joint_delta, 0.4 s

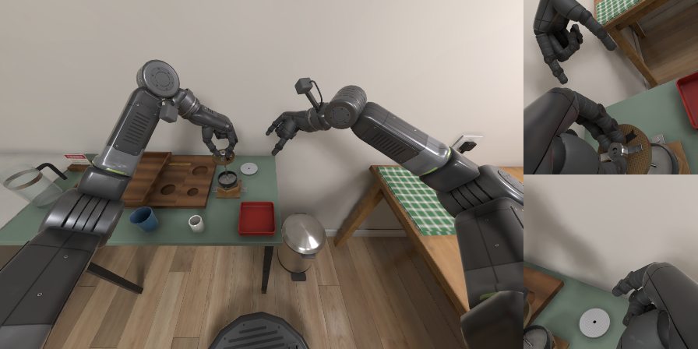R joints 85 48 -64 101 75 -58 64, 579 -116 191, -1 61 -79, 100 1 0, 61, tips 15 -5 124, 15 98 125, 6 44 74, -10 40 66, -22 39 59. L joints 79 13 -36 73 76 -98 -34, 566 37 176, 0 0 -100, -14 99 0, 13, tips 15 -33 124, 24 -61 125, 6 -62 125, -10 -41 65, -21 -39 58. Torso joints 212. Base. Camera 141 -14 499, 69 -12 -71, -15 -99 2

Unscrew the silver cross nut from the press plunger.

R500500500500500500500499t500500500i500500500m500500500r499500500l500500500 L472523493604409537705487t502479492i498511496m499511495r500500496l501500496 B500500500
